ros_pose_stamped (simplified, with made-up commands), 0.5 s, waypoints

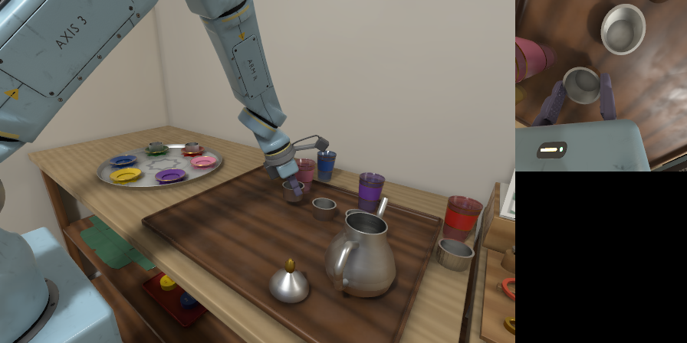R 597 -140 62, 33 -28 -90, -65 -76 0, 52. Base. Camera 104 -438 346, 70 60 -39, 65 -76 0
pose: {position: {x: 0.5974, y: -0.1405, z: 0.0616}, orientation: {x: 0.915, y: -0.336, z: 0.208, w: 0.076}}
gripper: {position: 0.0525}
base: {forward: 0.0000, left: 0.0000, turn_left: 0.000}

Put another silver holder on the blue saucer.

pose: {position: {x: 0.5624, y: 0.0281, z: 0.0933}, orientation: {x: 0.936, y: -0.272, z: 0.215, w: 0.064}}
gripper: {position: 0.0426}
base: {forward: 0.0001, left: -0.0001, turn_left: 0.000}
